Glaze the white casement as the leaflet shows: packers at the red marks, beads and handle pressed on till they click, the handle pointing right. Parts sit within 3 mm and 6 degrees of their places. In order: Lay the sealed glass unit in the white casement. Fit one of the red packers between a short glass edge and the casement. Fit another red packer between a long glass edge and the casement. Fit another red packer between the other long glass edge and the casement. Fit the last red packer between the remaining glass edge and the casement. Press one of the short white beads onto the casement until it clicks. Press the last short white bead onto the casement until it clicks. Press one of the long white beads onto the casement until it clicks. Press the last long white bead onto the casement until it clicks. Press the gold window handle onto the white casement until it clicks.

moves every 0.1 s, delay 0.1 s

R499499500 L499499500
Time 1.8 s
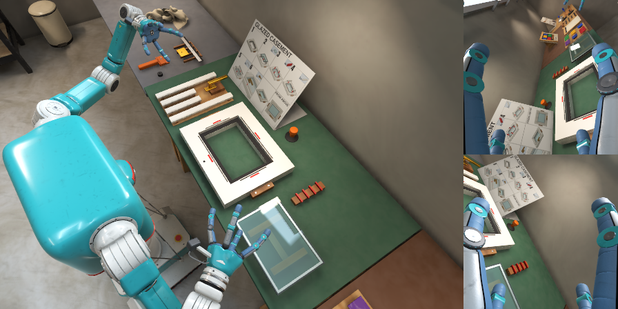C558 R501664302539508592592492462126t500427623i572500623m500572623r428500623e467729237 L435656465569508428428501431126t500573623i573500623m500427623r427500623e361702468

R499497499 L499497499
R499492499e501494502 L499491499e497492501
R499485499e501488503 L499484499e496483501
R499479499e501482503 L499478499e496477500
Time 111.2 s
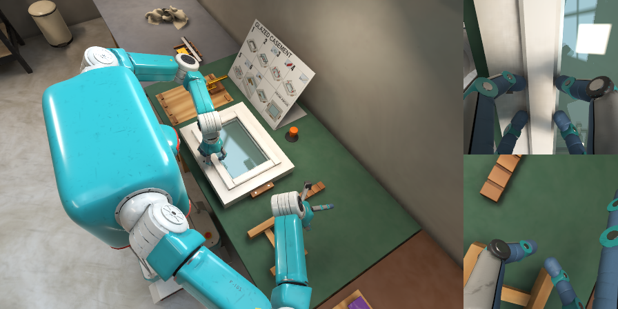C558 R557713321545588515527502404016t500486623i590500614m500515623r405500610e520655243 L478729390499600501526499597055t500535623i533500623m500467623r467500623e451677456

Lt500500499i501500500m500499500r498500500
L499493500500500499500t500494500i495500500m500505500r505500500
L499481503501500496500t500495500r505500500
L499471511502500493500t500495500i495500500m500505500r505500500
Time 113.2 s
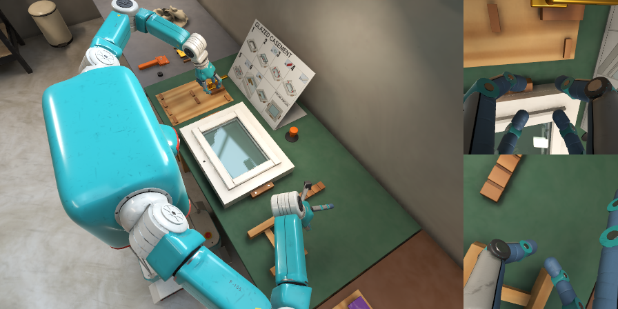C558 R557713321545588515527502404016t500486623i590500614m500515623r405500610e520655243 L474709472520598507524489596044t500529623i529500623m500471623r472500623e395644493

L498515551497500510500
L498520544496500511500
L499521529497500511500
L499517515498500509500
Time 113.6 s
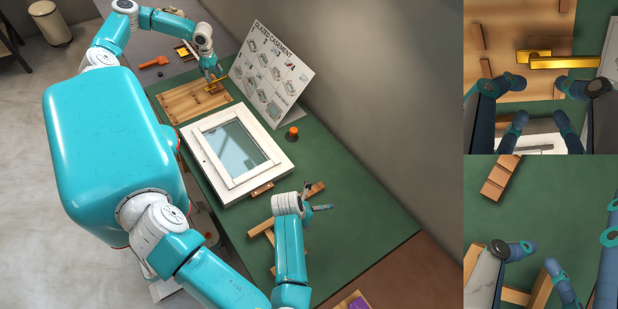C558 R557713321545588515527502404016t500486623i590500614m500515623r405500610e520655243 L472717493506600501525498597044t500529623i529500623m500471623r472500623e400648492

L500508506
hold
L499499499
L499499499
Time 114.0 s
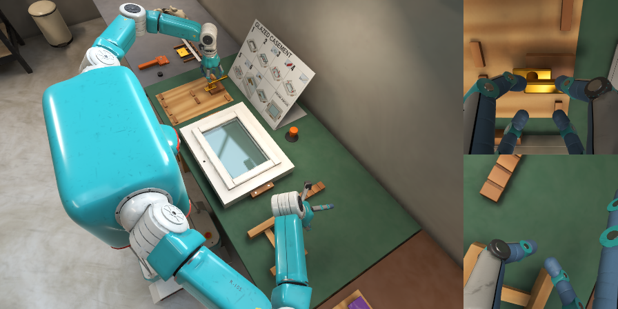C558 R557713321545588515527502404016t500486623i590500614m500515623r405500610e520655243 L472720495500600500525500597044t500529623i529500623m500471623r472500623e403649492

hold
L500499500
L500505500
L500514500
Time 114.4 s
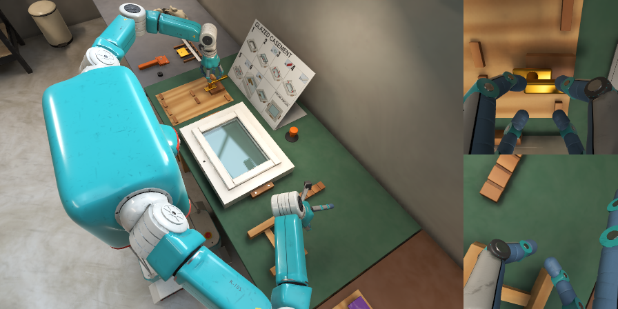C558 R557713321545588515527502404016t500486623i590500614m500515623r405500610e520655243 L472722495500600500525500597044t500529623i529500623m500471623r472500623e403650492

L500517500
L500514500
L500508499
L499502499
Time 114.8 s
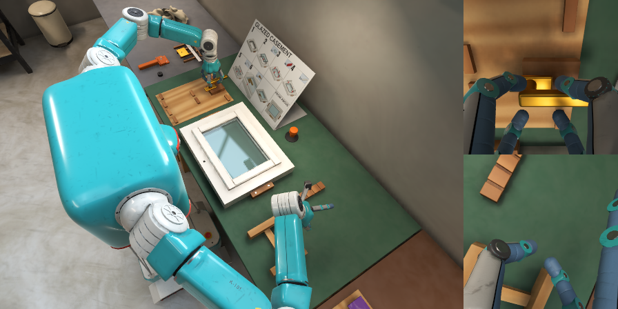C558 R557713321545588515527502404016t500486623i590500614m500515623r405500610e520655243 L473728495500600500525500597044t500529623i529500623m500471623r472500623e404653491

hold
L499499500t500497500i497500500m500502500r502500500
Lt500495500i495500500m500505500r504500500
Lt500495500i495500500
Lt500495500i495500500m500505500r504500500
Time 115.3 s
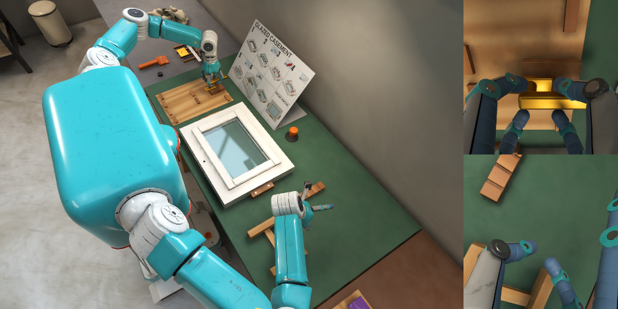C558 R557713321545588515527502404016t500486623i590500614m500515623r405500610e520655243 L473728495500600500525500597037t500525623i525500623m500475623r475500623e404653491

Lt500495500i495500500m500505500r504500500
Lt500495500i495500500m500505500r504500500
Lt500495500i495500500m500505500r504500500
Lt500499500i494500500m500505500r504500500
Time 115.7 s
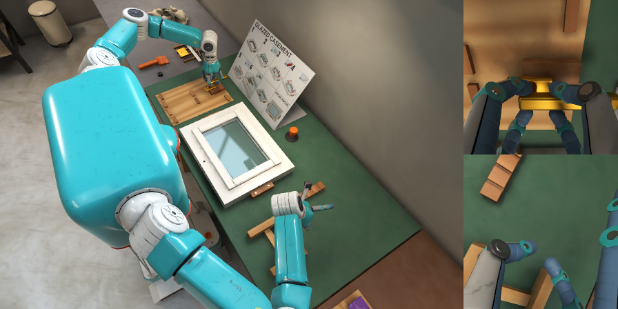C558 R557713321545588515527502404016t500486623i590500614m500515623r405500610e520655243 L473728495500600500525500597028t500520624i521500624m500479623r478500623e404653491

Lt500499499i498500499m500501499r500500501
Lt500488494i484500492m500516492r514500493
Lt500476486i469500479m500531480r530500481
Lt500469478i459500465m500541466r541500466
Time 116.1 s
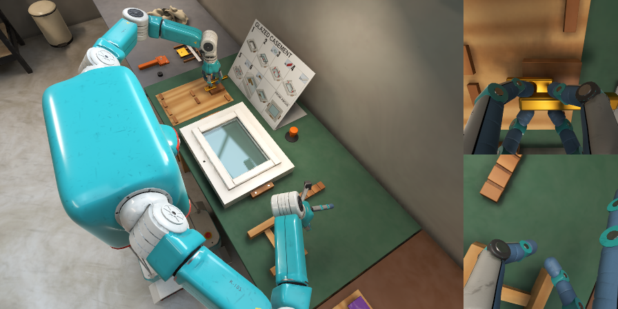C558 R557713321545588515527502404016t500486623i590500614m500515623r405500610e520655243 L473728495500600500525500597022t500517622i518500622m500481622r481500622e404653491

L499497500t500471479
L499486500t500472480i462500468r538500468
L499472499
L499466496501505498500e494480503
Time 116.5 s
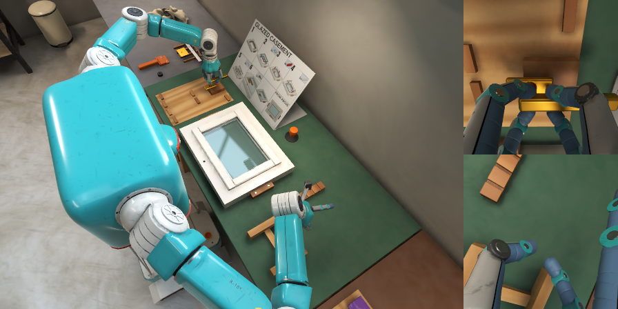C558 R557713321545588515527502404016t500486623i590500614m500515623r405500610e520655243 L473723495500600500525500597021t500516622i517500622m500482622r481500622e403651492

L499469491501512496500
L499475484502516495500
L498480476502517495500
L498483467503518495500
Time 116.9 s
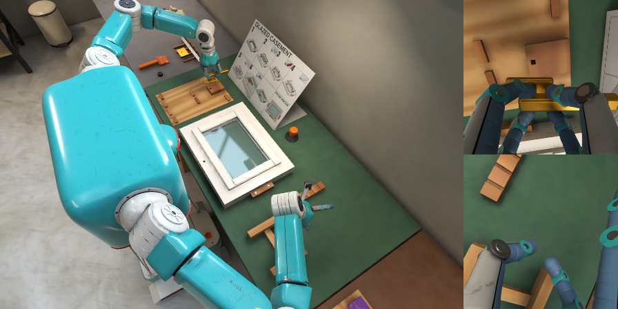C558 R557713321545588515527502404016t500486623i590500614m500515623r405500610e520654243 L472712489507600502545495589021t500516622i517500622m500482622r481500622e398644492

L498485459503518496500
L498488453503517496500
L498490449503517497500
L498492446503517498500
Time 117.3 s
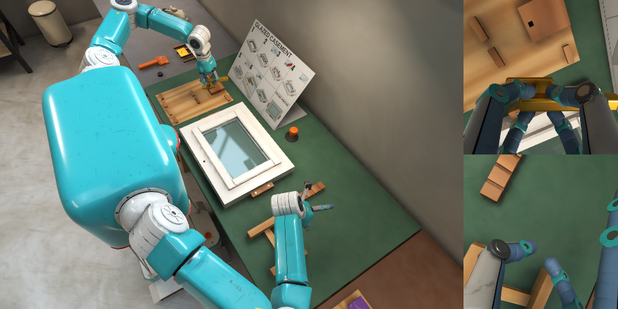C558 R557713321545588515527502404016t500486623i590500614m500515623r405500610e520654243 L472707469513599504566488574021t500516622i517500622m500482622r481500622e398642493

L497494445503516498500
L497495445503515499500
L498496445503515500500e535509494
L498498445502515501500
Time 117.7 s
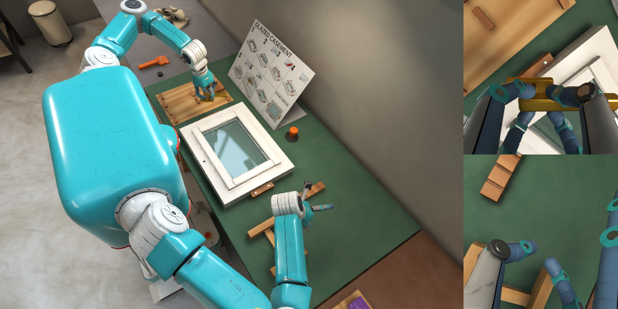C558 R557713321545588515527502404016t500486623i590500614m500515623r405500610e520655243 L471705446516599506581484556021t500516622i517500622m500482622r481500622e410646491

L498499445502514501500t500473481r539500467
L498500445502514501500
L497502445501515502500
L498503446501515502500
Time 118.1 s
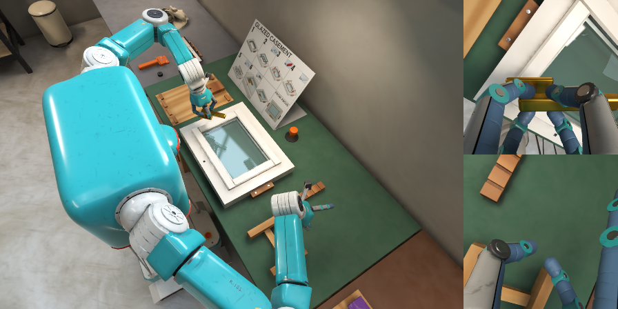C558 R557713321545588515527502404016t500486623i590500614m500515623r405500610e520655243 L471706422515599505592484536021t500516622i517500622m500482622r481500622e430653484

L498504446502515503500
L498505446501517504500e547510462
L498507448501517504500e542508460
L498509452500518504500
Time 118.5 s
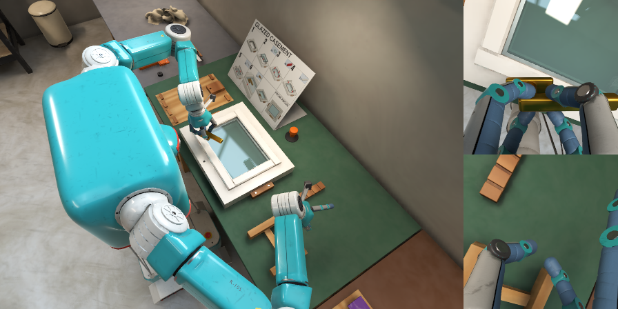C558 R557713321545588515527502404016t500486623i590500614m500515623r405500610e520654243 L470709399511599504599489513021t500516622i517500622m500482622r481500622e450658468

L498510458500518505500
L498511467499518506500
L499512475499517506500
L499512484499515505500
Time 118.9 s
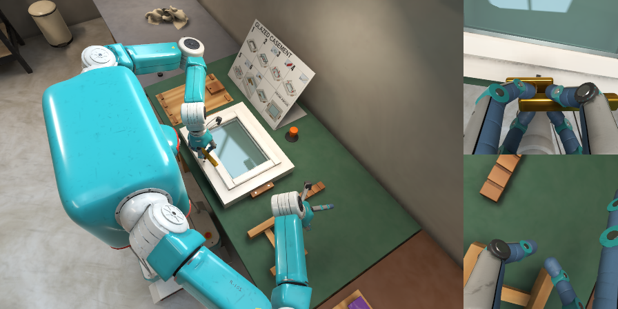C558 R557713321545588515527502404016t500486623i590500614m500515623r405500610e520655243 L470715384503600501599497486021t500516622i517500622m500482622r481500622e459661455

L499509491499512503500
L499505496499507502500
hold
hold
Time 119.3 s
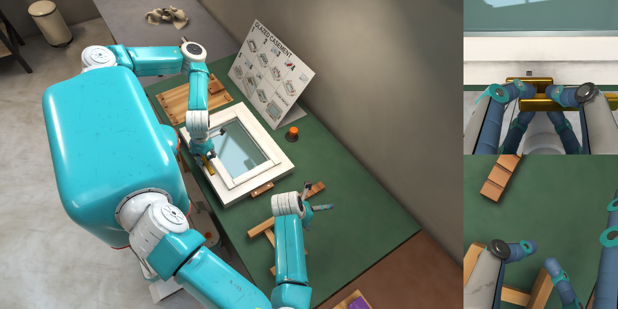C558 R557713321545588515527502404016t500486623i590500614m500515623r405500610e520655243 L470718382499600500597501474021t500516622i517500622m500482622r481500622e460663453

Li462499468m499539467r539499466
Li462499468m499539467r539499466
L501499502499499499500i462499469m499539467r539499466
L503500505498498499500i462499469m499539467r539499466
L503501505498499500500t500473482i462499469m499539467r539499466
L501501502i462499469m499539467r539499466
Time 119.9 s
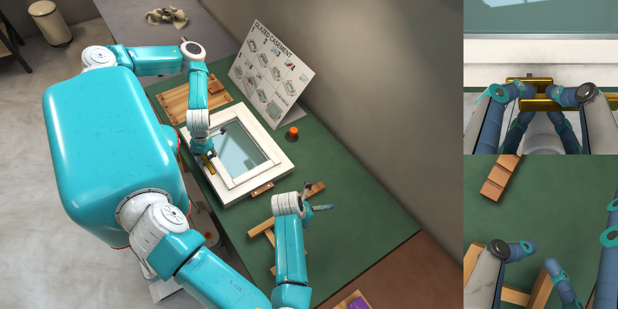C558 R557713321545588515527502404016t500486623i590500614m500515623r405500610e520655243 L471718383500600498597499476021t500516622i517500622m500482622r481500622e458663455

L500502500i462499469m499539467r539499466
L499503500i462499469m499539467r539499466
L499504500i462499469m498539467r539499466
L499504500i462499469m498539467r539499466
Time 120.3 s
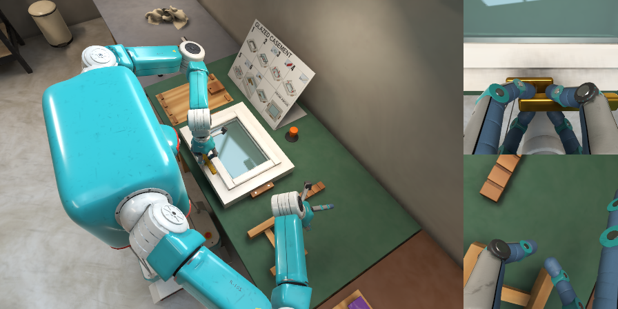C558 R557713321545588515527502404016t500486623i590500614m500515623r405500610e520655243 L471720383500600498597500476021t500516622i517500622m500482622r481500622e458664455

Li462499469m498539467r539499466
Li462499469m498539467r539499466
L500499500i462499469m498539467r539499466
Li462499469m498539467r539499465
Li462499469m498539467r539499465
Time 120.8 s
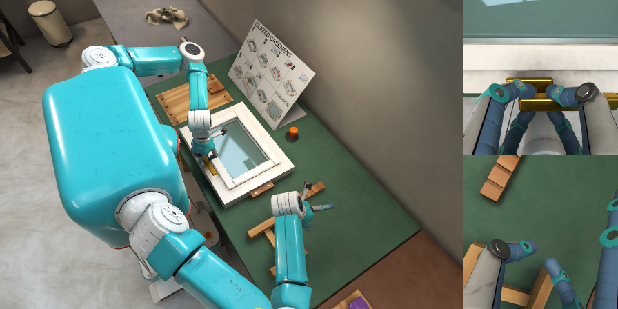C558 R557713321545588515527502404016t500486623i590500614m500515623r405500610e520655243 L471721383500600498597500476021t500516622i517500622m500482622r481500622e458664455

Li462499469m498539467r539499465
L500500500i462499469m498539467r539499465
L500503500i462499469m498539467r539499465
L499506499t499474482i463499469m498539467r539499465
L499508499i463499469m498539467r539499465
L499508500i462499469m498538467r539499466
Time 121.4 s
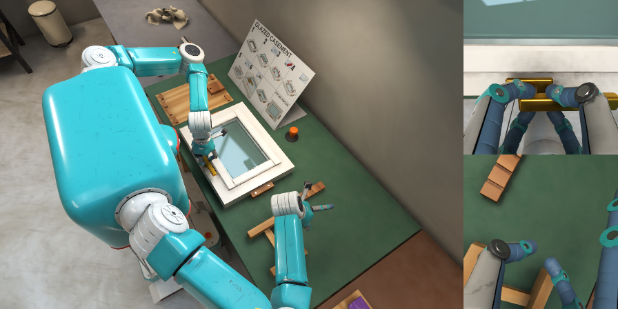C558 R557713321545588515527502404016t500486623i590500614m500515623r405500610e520654243 L471723383500600498597500476020t500516622i517500622m500482622r482500622e457666455

L499511499i463499469m498538467r538499466
L500513499t500472480i462500468m500538468r537500470
hold
L500509499
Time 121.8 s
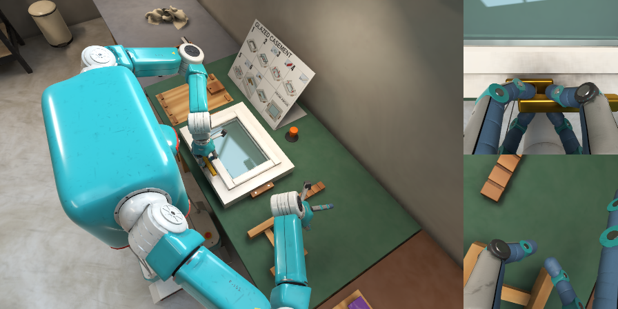C558 R556713321545588515527502404016t500486623i590500614m500515623r405500610e520655243 L471723383500600498597499476020t500516621i517500621m500482621r482500621e457666455

L500504499
L499500499
L499497499
L500496499
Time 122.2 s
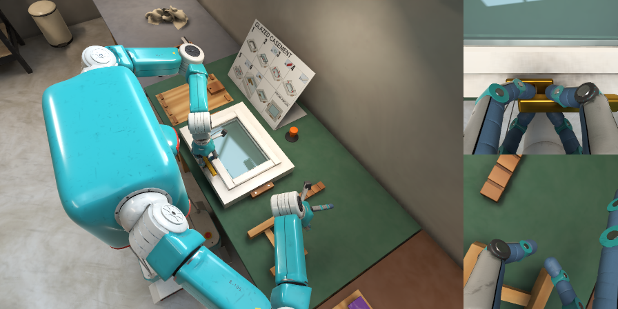C558 R557713321545588515527502404016t500486623i590500614m500515623r405500610e520655243 L471723383500600498597500476020t500516621i517500622m500482621r482500621e457666455

L500496499
hold
hold
L499499500500500500500
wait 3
Lt500480488i471500480m500530481r529500481
Lt500494497i490500496m500510496r510500496
Lt500501500i501500500m500499500r499500500
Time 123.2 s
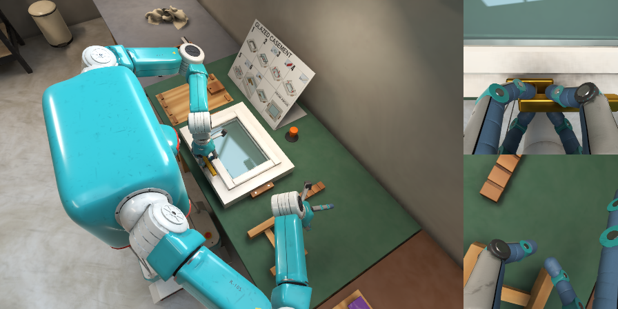C558 R557713321545588515527502404016t500486623i590500614m500515623r405500610e520654243 L471723384500600498597500476021t500516622i517500622m500482622r481500622e457666455

Lt500502500i502500500m500498500r498500500
Lt500502500i502500500m500497500r497500500
Lt500504500i504500500m500496500r496500500
Lt500508500i508500500m500493500r493500500
L500499499t500509500i509500500m500492500r492500500
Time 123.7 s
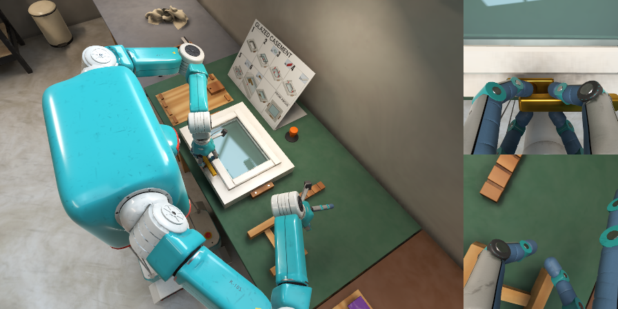C558 R557713321545588515527502404016t500486623i590500614m500515623r405500610e520655243 L471723384500600498597500476030t500521622i521500623m500477622r477500622e457666455

Lt500505501i506500501m500496501r496500501
Li502500501r499500501
L499495500
L499481500
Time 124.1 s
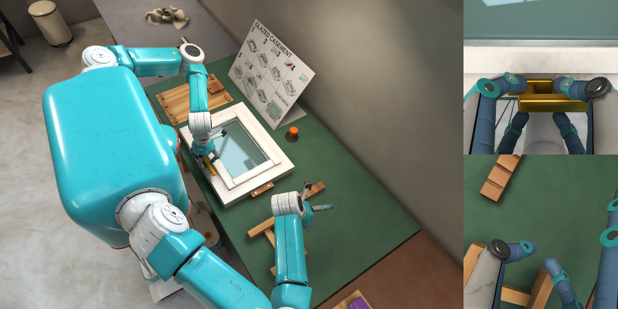C558 R557713321545588515527502404016t500486623i590500614m500515623r405500610e520655243 L471723383500600498597500476042t500528623i528500623m500472623r472500623e457665455

L500468503500500498500
L502465517501500495500
L504468532503500492500
L506474543503500492500
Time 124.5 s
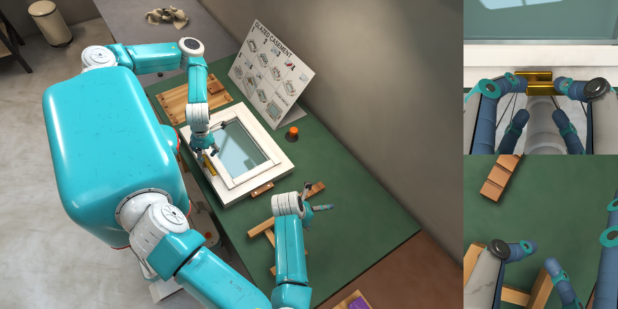C558 R557713321545588515527502404016t500486623i590500614m500515623r405500610e520655243 L472711388505600499597495476042t500528623i528500623m500472623r472500623e456656462

L507481548503500493500
L507486550503500493500
L508488551503500494500
L508489551502500494500
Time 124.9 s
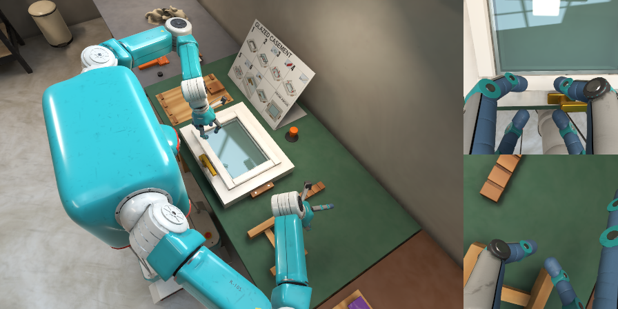C558 R557713321545588515527502404016t500486623i590500614m500515623r405500610e520655243 L475703409516599503596485476042t500528623i528500623m500472623r472500623e441648477

L508491551502500494500
L508492551503500493500
L508492549504499492500
L505494539504499492500
